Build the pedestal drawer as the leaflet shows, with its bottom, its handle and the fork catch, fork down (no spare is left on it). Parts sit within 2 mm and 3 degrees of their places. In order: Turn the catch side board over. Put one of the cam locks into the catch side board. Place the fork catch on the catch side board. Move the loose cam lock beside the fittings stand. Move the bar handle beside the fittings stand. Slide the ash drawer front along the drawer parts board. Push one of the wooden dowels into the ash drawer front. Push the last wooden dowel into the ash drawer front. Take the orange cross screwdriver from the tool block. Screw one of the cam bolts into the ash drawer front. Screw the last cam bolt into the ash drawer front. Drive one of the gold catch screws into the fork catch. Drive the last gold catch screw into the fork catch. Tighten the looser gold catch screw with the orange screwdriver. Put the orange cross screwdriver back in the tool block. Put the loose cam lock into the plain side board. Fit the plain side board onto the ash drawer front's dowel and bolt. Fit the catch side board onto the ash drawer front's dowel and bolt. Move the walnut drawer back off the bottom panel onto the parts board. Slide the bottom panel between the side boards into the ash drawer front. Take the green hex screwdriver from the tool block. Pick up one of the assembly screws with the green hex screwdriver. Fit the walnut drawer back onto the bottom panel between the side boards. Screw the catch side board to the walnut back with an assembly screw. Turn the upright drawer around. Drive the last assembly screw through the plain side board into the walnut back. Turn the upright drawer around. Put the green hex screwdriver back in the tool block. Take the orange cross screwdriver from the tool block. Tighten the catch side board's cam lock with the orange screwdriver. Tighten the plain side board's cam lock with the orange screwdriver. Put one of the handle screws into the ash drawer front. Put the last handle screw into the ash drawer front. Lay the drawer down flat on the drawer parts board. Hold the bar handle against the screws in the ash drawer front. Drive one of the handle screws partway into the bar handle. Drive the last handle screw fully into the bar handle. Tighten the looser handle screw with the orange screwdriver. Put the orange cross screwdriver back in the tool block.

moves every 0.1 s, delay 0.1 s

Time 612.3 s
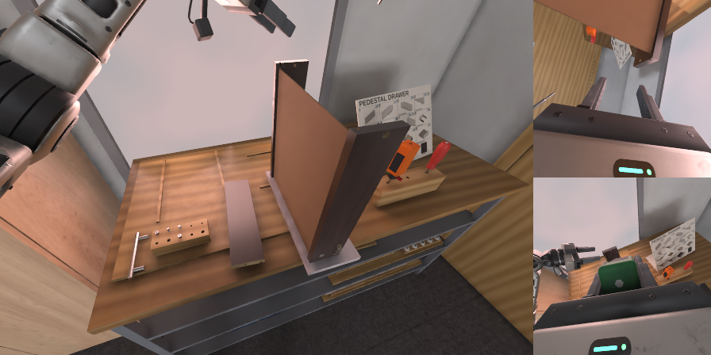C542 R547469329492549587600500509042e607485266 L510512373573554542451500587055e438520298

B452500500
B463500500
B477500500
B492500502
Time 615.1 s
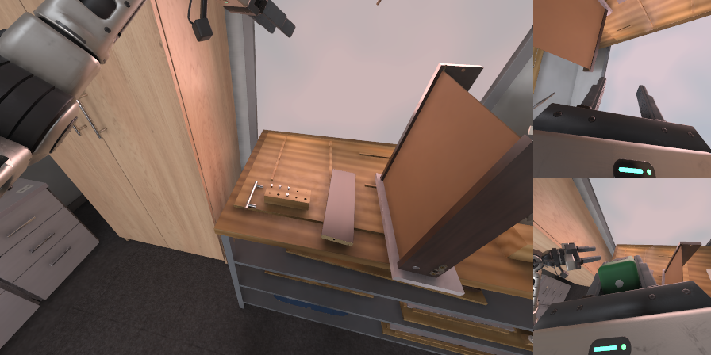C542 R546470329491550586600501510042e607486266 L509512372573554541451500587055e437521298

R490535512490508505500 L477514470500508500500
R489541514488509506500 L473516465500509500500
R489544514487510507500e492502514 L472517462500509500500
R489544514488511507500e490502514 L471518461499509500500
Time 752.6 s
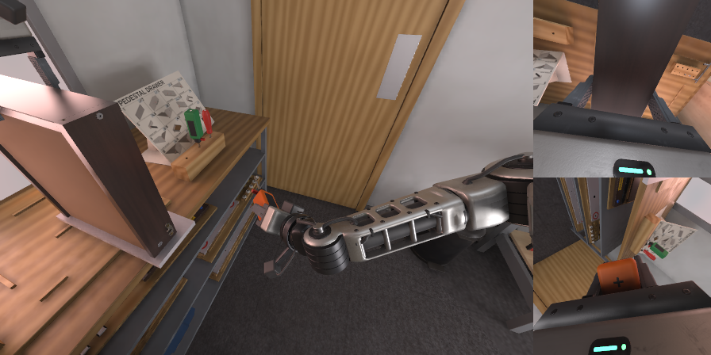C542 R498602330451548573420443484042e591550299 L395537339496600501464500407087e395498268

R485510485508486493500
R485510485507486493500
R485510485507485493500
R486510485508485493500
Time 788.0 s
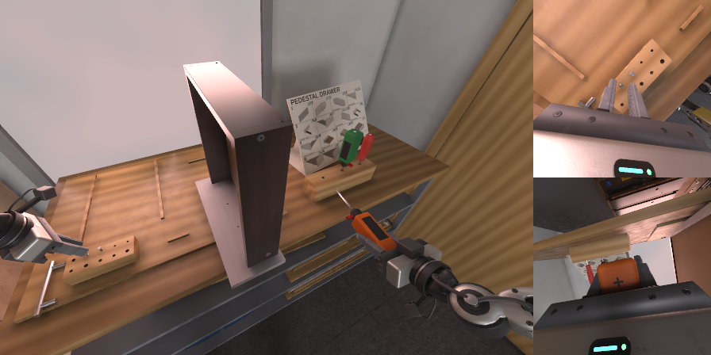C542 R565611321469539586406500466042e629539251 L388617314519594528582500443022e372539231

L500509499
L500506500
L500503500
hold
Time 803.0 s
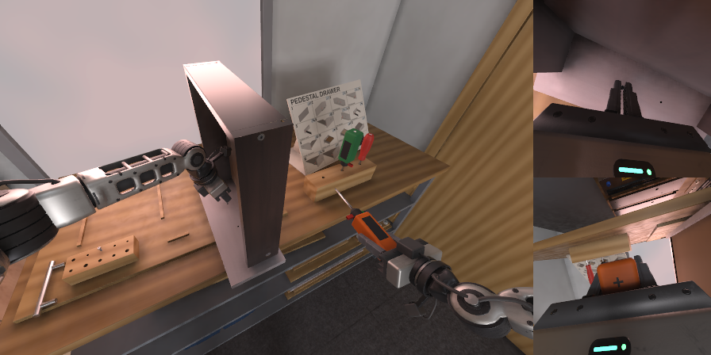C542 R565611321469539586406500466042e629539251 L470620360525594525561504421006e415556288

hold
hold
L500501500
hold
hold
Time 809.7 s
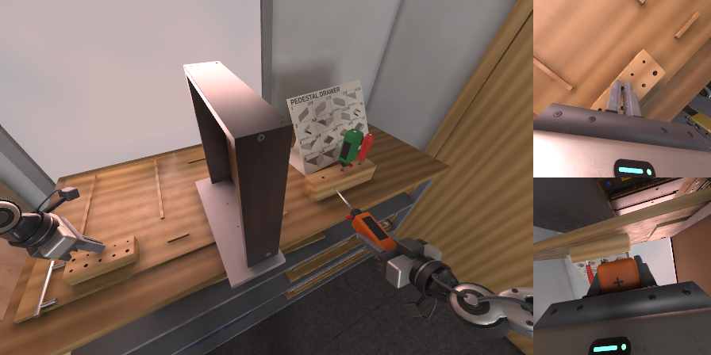C542 R565611321469539586406500466042e629539251 L395619317519594528582500443006e373542235

L507478501500501500500
L516478504500502500500
L530486508500503500500
L542495511500504500500
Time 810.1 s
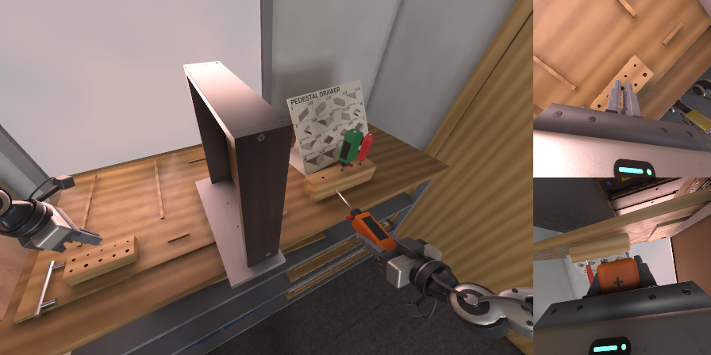C542 R565611321469539586406500466042e629539251 L400609319520594528581501442006e373540236

L549500512500505500500e506506526
L551502512501505500500
L552503513501505500500
L552504512501505500500
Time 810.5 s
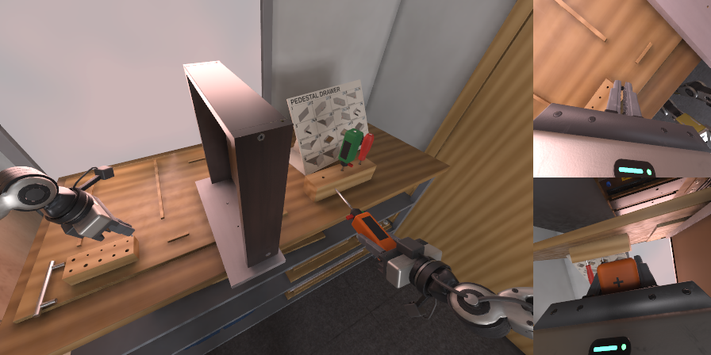C542 R565611321469539586406500466042e629539251 L419609323521594527577501437006e375543245

L552503513501506500500
L551503512501506501500
L551502513501505501500
L552502513501505500500
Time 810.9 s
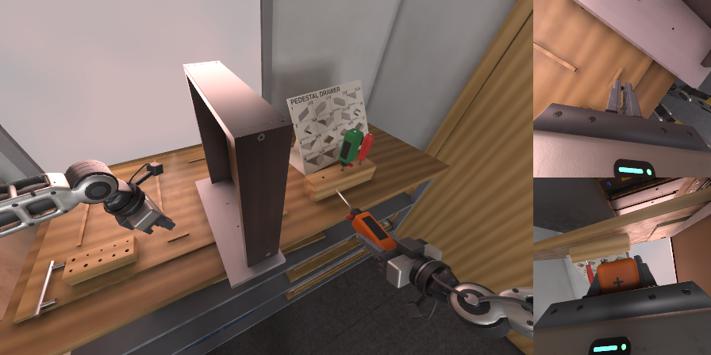C542 R565611321469539586406500466042e629539251 L445611329523594526571503430006e386550264

L552503513501505500500e529506535
L551503512500505500500e532504534
L549503512501505500500e534507530
L545505510501505500500
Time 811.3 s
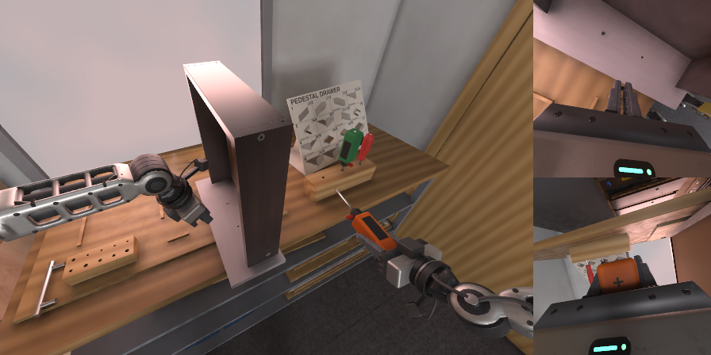C542 R565611321469539586406500466042e629539251 L465612334524594525566503425006e396552275

L534509508
L522512506500502500500
L510511503
L503508501
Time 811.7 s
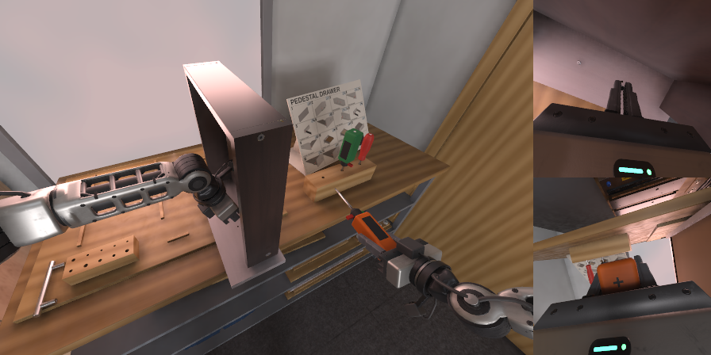C542 R565611321469539586406500466042e629539251 L480616338525594524562504422006e408556283

L500504500
hold
hold
L499502499
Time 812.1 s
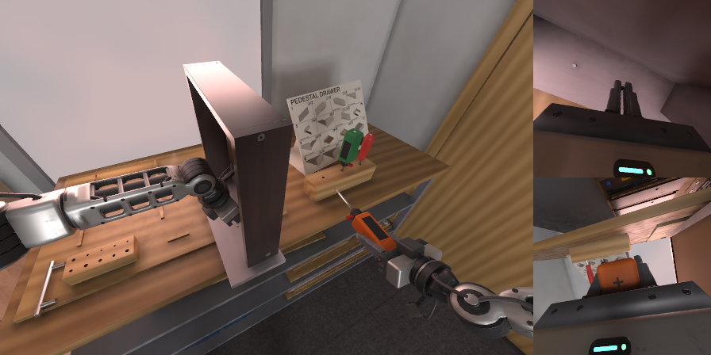C542 R565611321469539586406500466042e629539251 L481618339525594524562504422006e409557284

L499504498
L499505498
L499504499
L499504500
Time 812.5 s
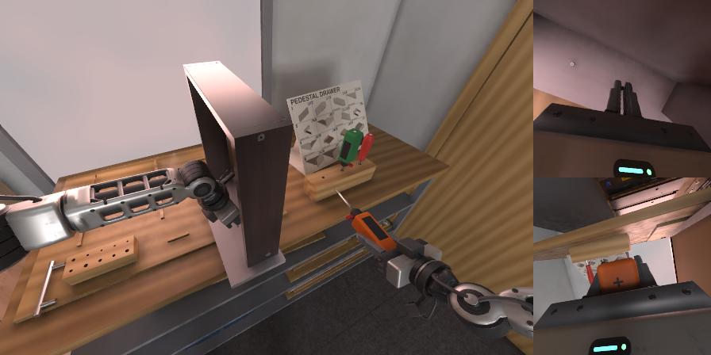C542 R565611321469539586406500466042e629539251 L481620338525594524562504422006e409558283

L499503500
hold
L500500499
L501500500
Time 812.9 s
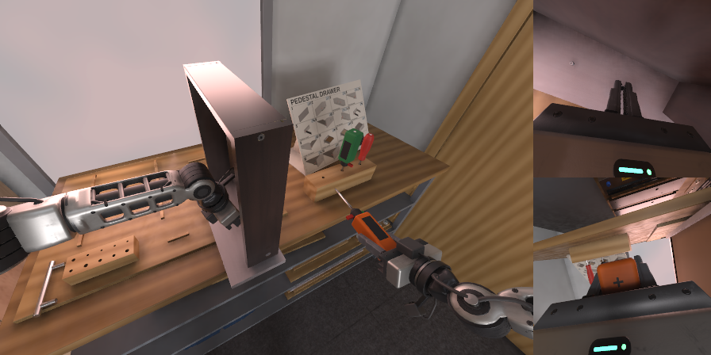C542 R565611321469539586406500466042e629539251 L481621338525594524562504422006e409558283

L500501501
hold
L499500499
L500500499
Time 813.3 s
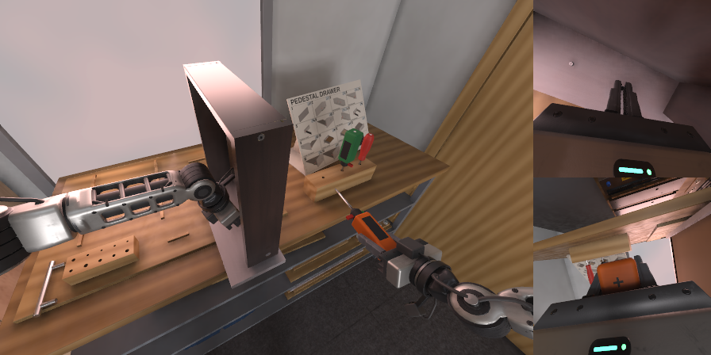C542 R565611321469539586406500466042e629539251 L481621338525594524562504421006e409558283

L501501500
hold
L499500500
L499501500
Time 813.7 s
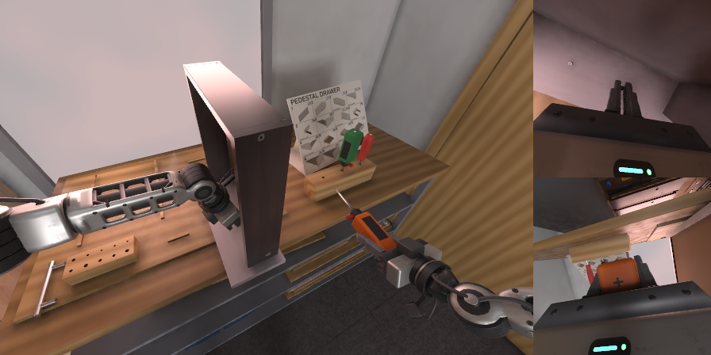C542 R565611321469539586406500466042e629539251 L481621338525594524562504421006e409559283

hold
L500502500
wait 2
L500500500500500501500
L500499500
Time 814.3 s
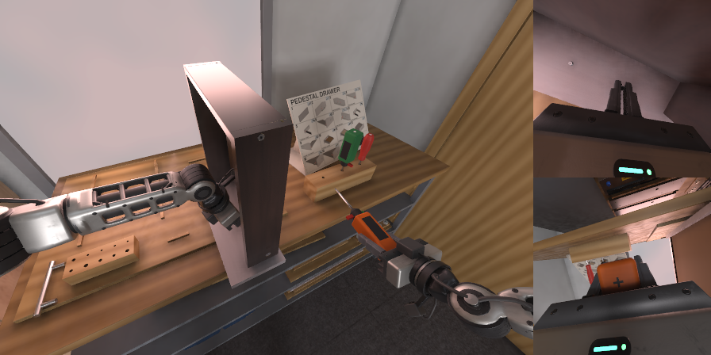C542 R565611321469539586406500466042e629539251 L481621338525594524562504421006e409559283

hold
L501499500
hold
hold
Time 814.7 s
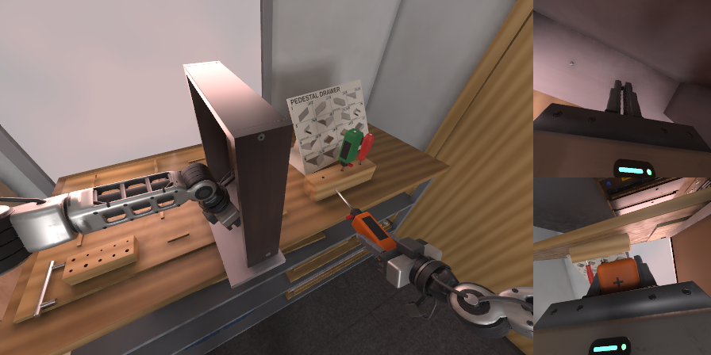C542 R565611321469539586406500466042e629539251 L481621338525594524562504421006e409559283

hold
hold
L500501500
hold
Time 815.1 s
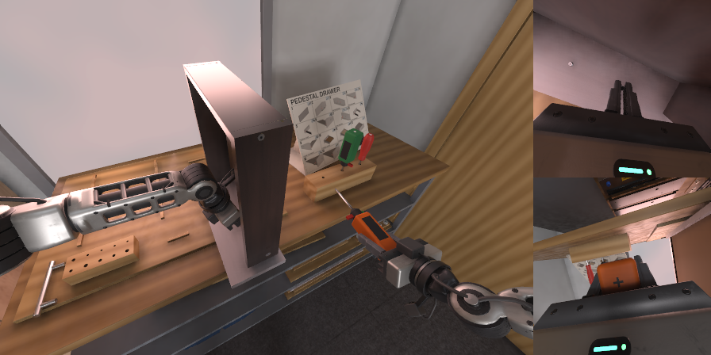C542 R565611321469539586406500466042e629539251 L481621338525594524562504421006e409559283

L499501500
hold
L500501500
hold
L500502500
hold
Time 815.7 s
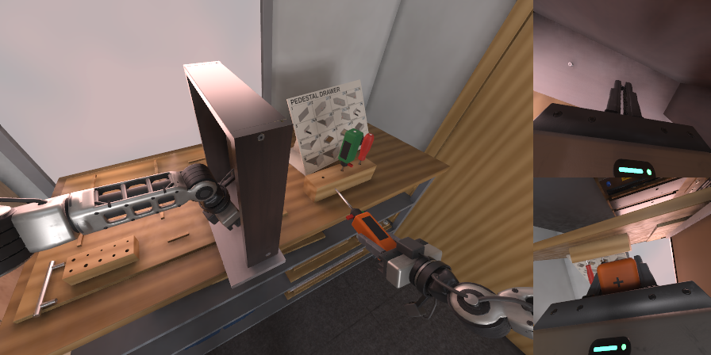C542 R565611321469539586406500466042e629539251 L481622338525594525562504421006e409559283

L499502499
L499502499
L499502499500500500500
hold
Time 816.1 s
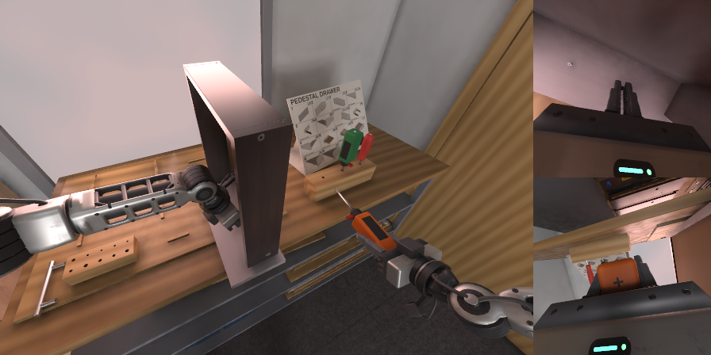C542 R565611321469539586406500466042e629539251 L481622338525594525562504421006e409559283

hold
L499502500
L499503500
L500504500
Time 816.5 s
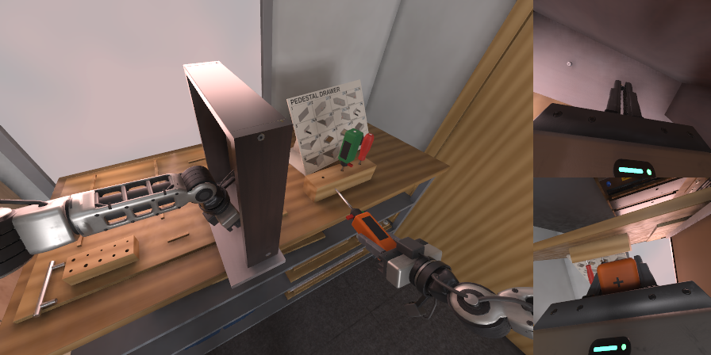C542 R565611321469539586406500466042e629539251 L481623338525594525562504421006e409559283

L500505500
L500504500
L500503500
hold
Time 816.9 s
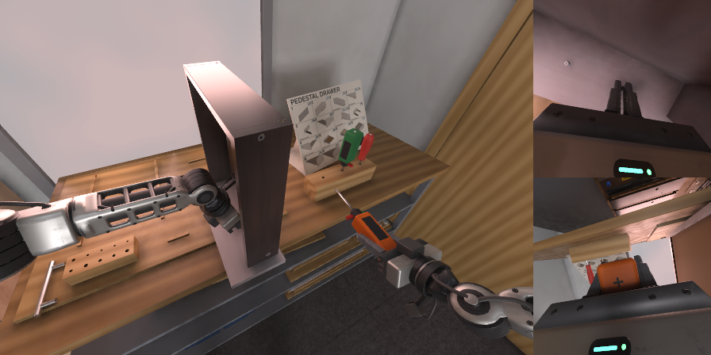C542 R565611321469539586406500466042e629539251 L481625338525594525562504421006e410560283

L500500500500500500511
hold
hold
L500500500
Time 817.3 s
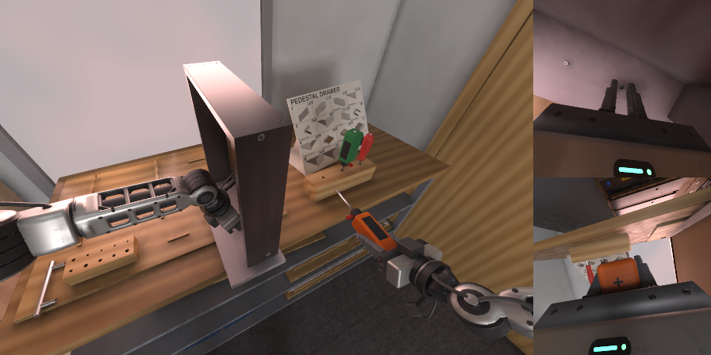C542 R565611321469539586406500466042e629539251 L481625338525594525562504421017e410560283

L500499500
L500492500
L499484500500500499532
L497477499499498497500
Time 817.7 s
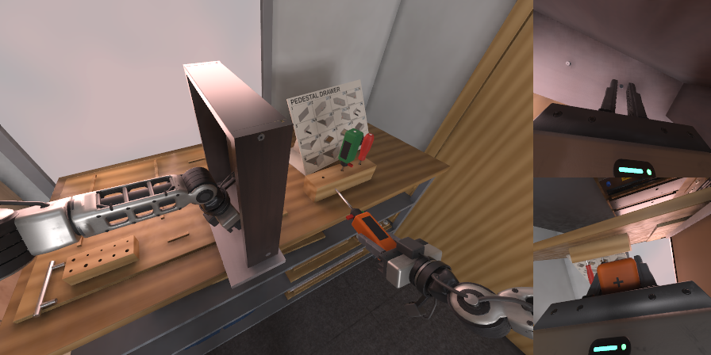C542 R565611321469539586406500466042e629539251 L481623338525594525562504421020e410560283

L495473498497497494500
L492474498496495490500
L488479498495493487500
L486482498495493485500e478496484
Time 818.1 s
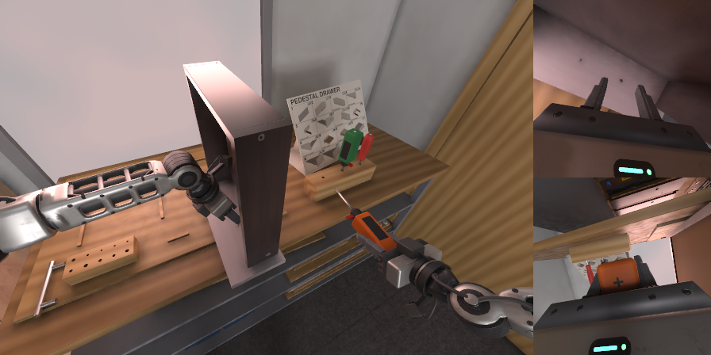C542 R565611321468539586406500466042e629539251 L477611337536591522567491427049e402556279

L486482499495493484500
L486482499495492484500
L485482499494492485500
L484481499495492485500
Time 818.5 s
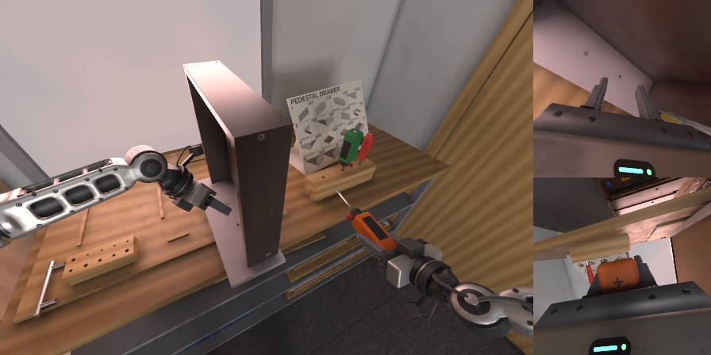C542 R565611321468539586406500466042e629539251 L471604337552583521571471435049e395556273

L484480500495492485500
L484481499495492486500
L484481500495491486500
L484480500495491485500
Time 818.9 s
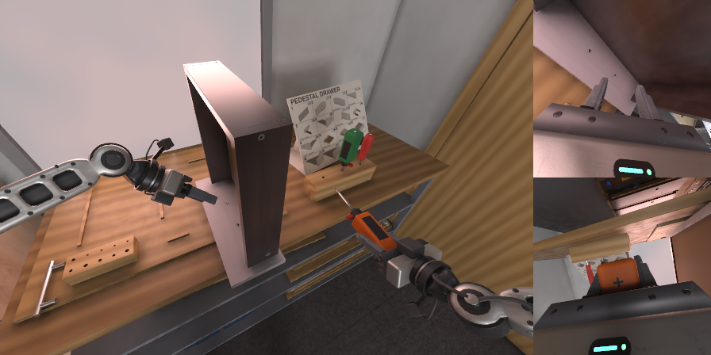C542 R565611321469539586406500466042e629539251 L464595337567571522569451447049e388555265

L483480500495491485500
L482479500495491486500
L482479500495491486500
L482479500495491486500
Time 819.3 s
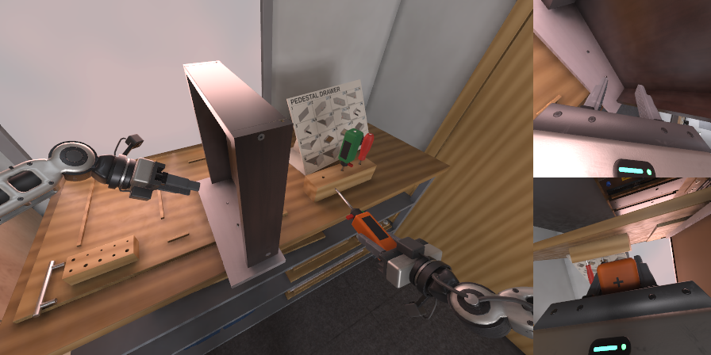C542 R565611321469539586406500466042e629539251 L457586337578557528563433461049e384555257

L481478500496491486500
L480477501496490486500
L480477500496490486500e491492483
L479477500496490487500
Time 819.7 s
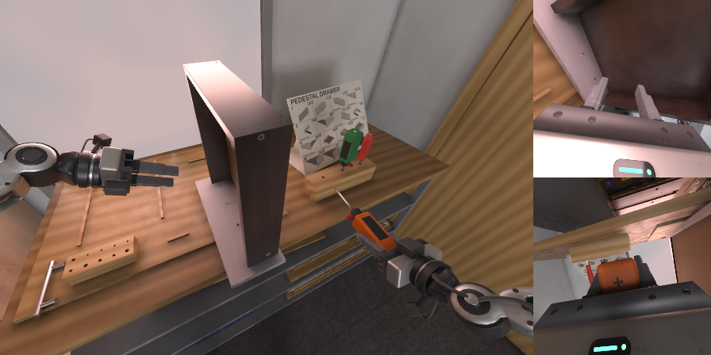C542 R565611321469539586406500466042e629539251 L448576337583541536552418475049e380554250

L478476500497490487500
L478476497497489487500
L478477492497489488500
L479477485498489488500
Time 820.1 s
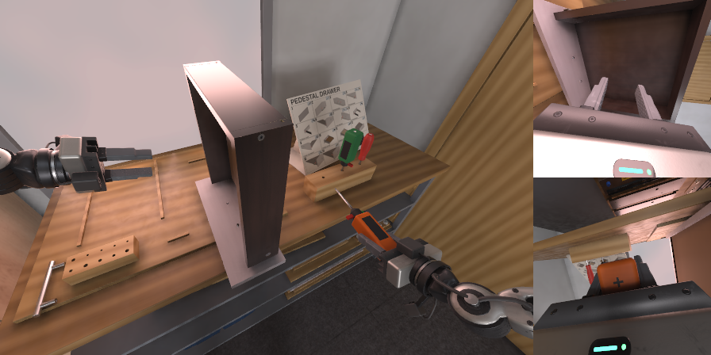C542 R565611321469539586406500466042e629539251 L438565336583527548538408487049e376550241

L480478481498489488500
L486484485499492492500
L492490491500496495500e498490485
L495493494500497496500e499497489
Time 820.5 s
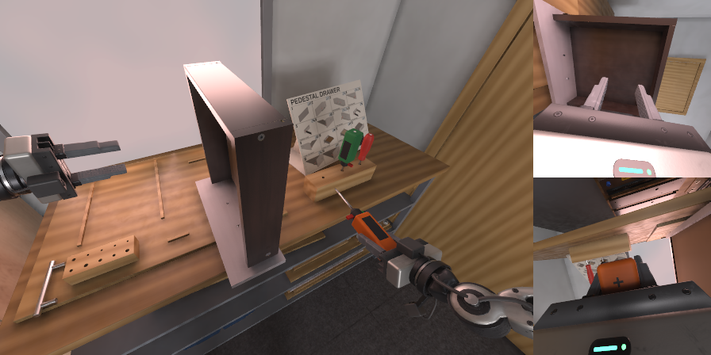C542 R565611321469539587406500466042e629539251 L431557330579517559526404493049e372541228

L494495494499497497500e500500489
L495494493499497497500e501504490
L495494493500497497500e501504488
L494494494500497497500e501504488
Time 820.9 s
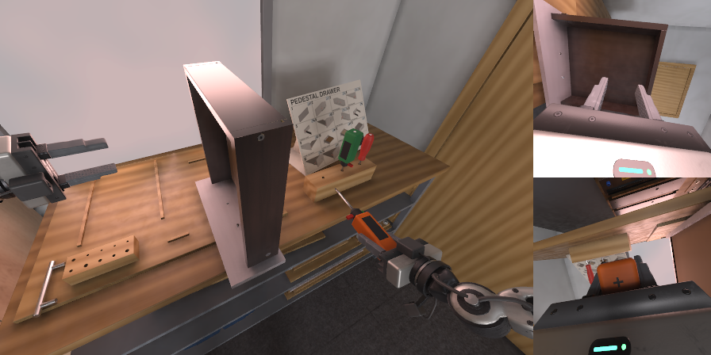C542 R565611321469539586406500466042e629539251 L429555327577514563521402495049e372541223

L494493493500497497500e501503487
L491490489500496496500e504515480
L486486484500494495500e509529473
L482483482500492495500e513533470
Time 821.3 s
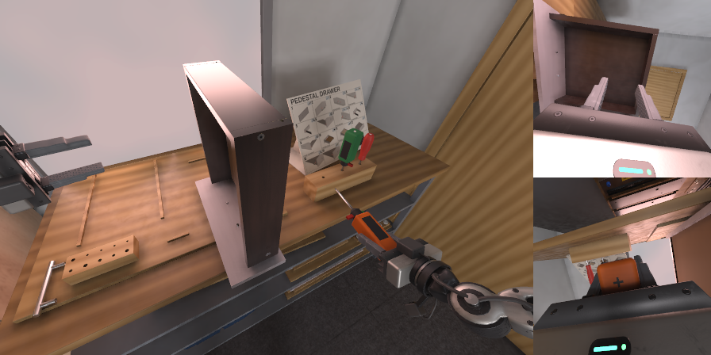C542 R565611321468539586406500466042e629539251 L425551323574510567516401497049e373544216

L480479478500490494500e516531468
L476475473500489493500
L474473470501490494500
L474473470501491496500
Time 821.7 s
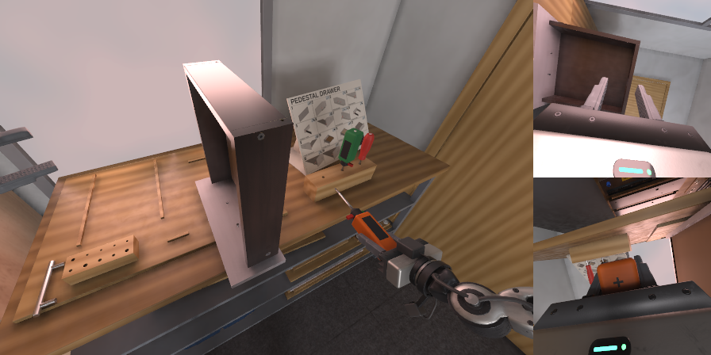C542 R565611321469539586406500466042e629539251 L416541312563504578507400499049e380557201

L479478476501492497500e517515480
L486484484501495498500e512514490
L493491491501498499500
hold
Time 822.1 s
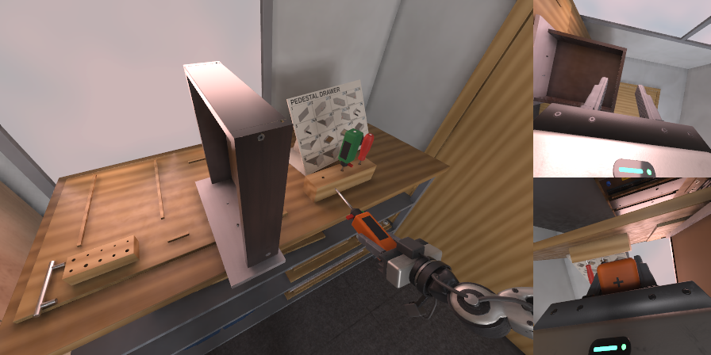C542 R565611321469539587406500466042e629539251 L407533303555501584504400498049e387563192

hold
hold
B500500496
L499499500 B500500485
B500500470
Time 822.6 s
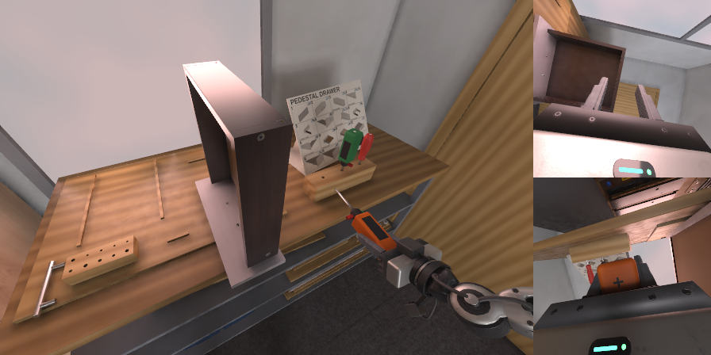C542 R565611321469539586406500466042e629539251 L407533302555500584504400498049e387563192

R501499499 L501500501 B500500457
B500500446
B500500437
L501499500 B500500431
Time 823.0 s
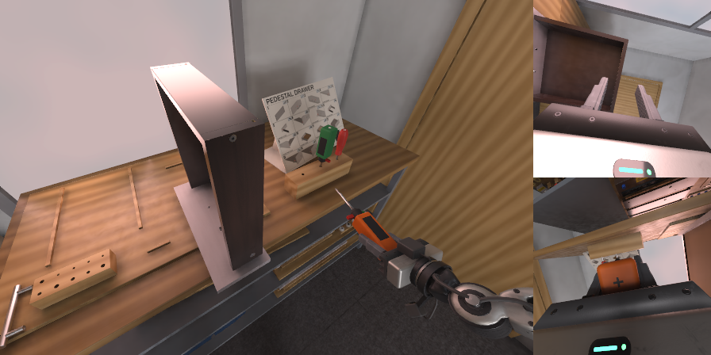C542 R566611321469539586406500466042e629539251 L407533303555500584504400498049e387563192

R501500500 B500500428
L500500500 B500500428
B500500432
B500500439
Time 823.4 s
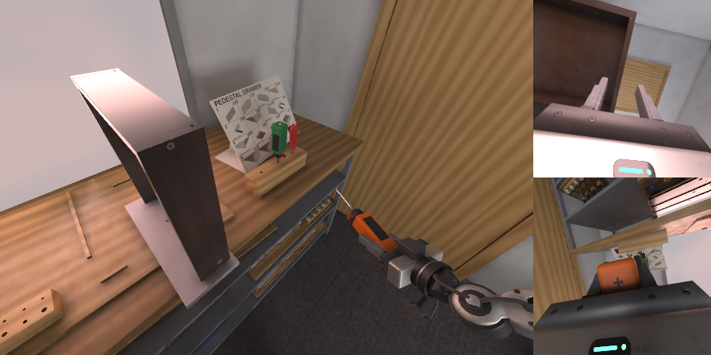C542 R566611321469539586406500466042e629539251 L408533303555500584504400498049e387563192

B500500449
R499499500 L499500499 B500500460
B500500474
L499500499 B500500488
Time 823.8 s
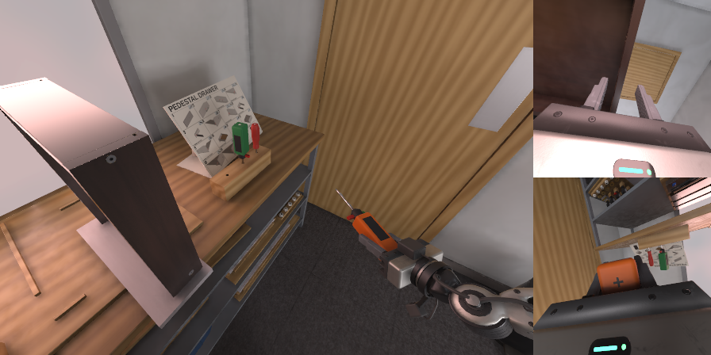C542 R566611321469539586406500466042e629539250 L407533303555500584504400498049e387563193

R498499500 L499500499
L499500499
hold
hold
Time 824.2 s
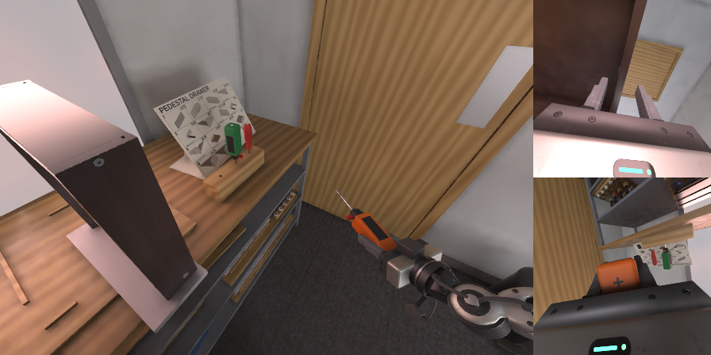C542 R565611321469539586406500466042e629539251 L407533302555500584504400498049e387563192

L502500504
L506500508
L510500514
L513500520
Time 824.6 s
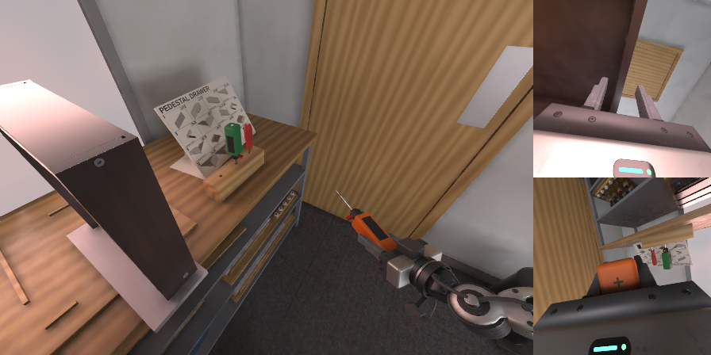C542 R565611321469539586406500466042e629539251 L408533304555500584504400498049e386563193

L514500522
L513500520
L511500517
L509500514
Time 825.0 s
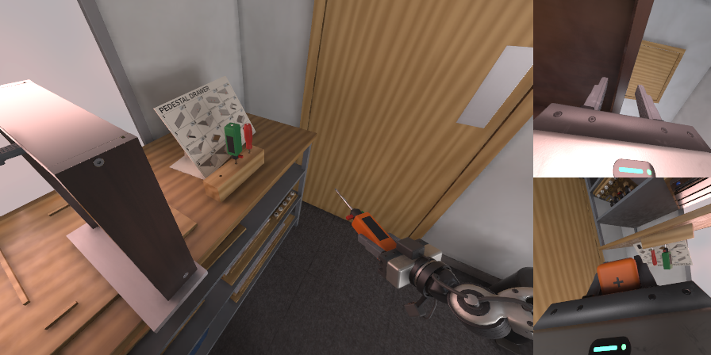C542 R565611321469539586406500466042e629539251 L415533314555500584504400498049e380556201

L507500510500500499500
L504500506
L502499503
hold
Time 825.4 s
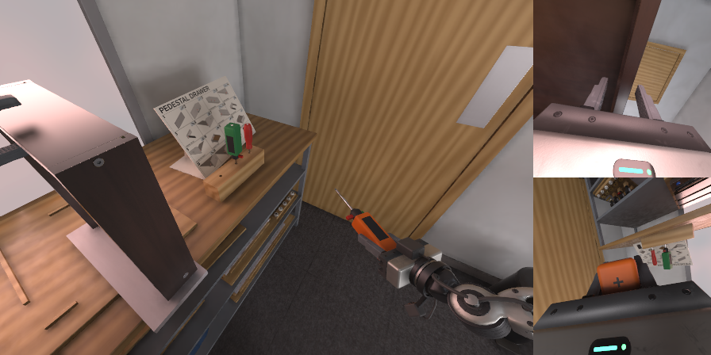C542 R565611321469539586406500466042e629539251 L418533318555500584503400498049e378554204

hold
L499500499500500500460
L499500499500500500460
L500500500500500500460
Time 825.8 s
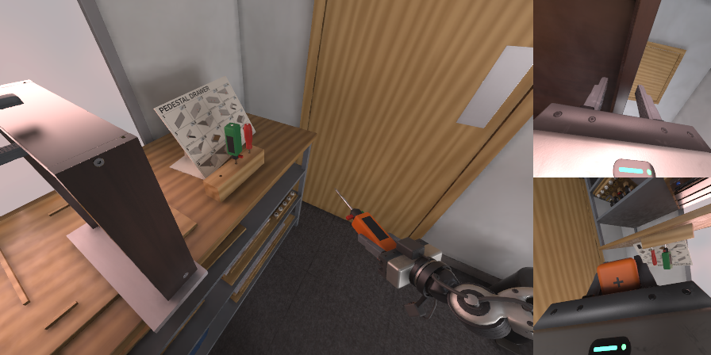C542 R565611321469539586406500466042e629539251 L418533318555500584503400498047e378554204

L500500500500500500484
hold
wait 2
Le503511504
Le506520507
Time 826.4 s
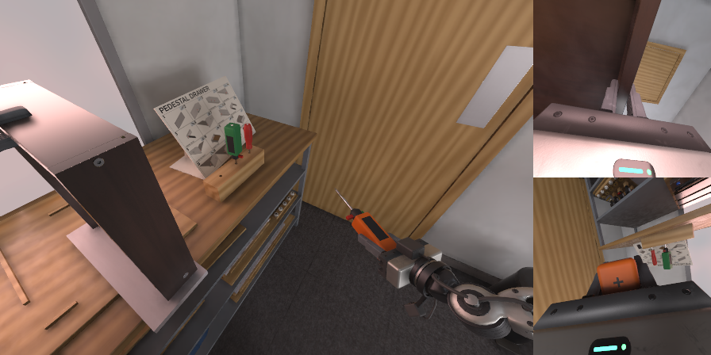C542 R565611321469539586406500466042e629539251 L418533318555500584503400498016e378554204

Le507523508
Le508524510
Le510527512
Le512528514
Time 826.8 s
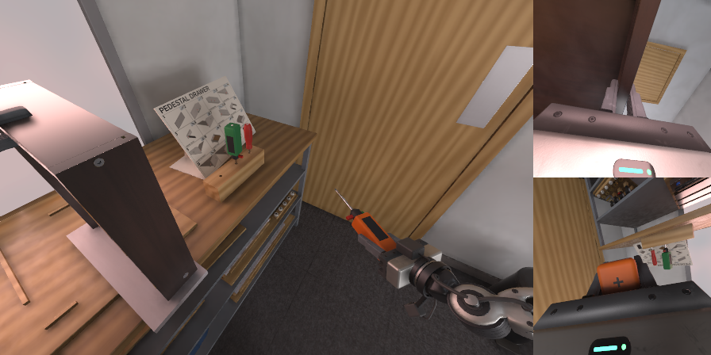C542 R565611321469539586406500466042e629539251 L418533318555500584503400498016e381564207

Le514528517
Le516529519
Le519529522
Le521528525
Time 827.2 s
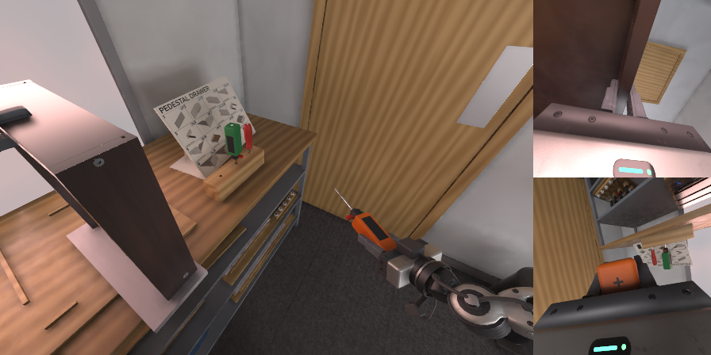C542 R565611321469539586406500466042e629539251 L418532318555500584503400498016e387576214

Le523526527
Le524523528
L502500502500500500500e516514522
L503499505499500501500e503503512
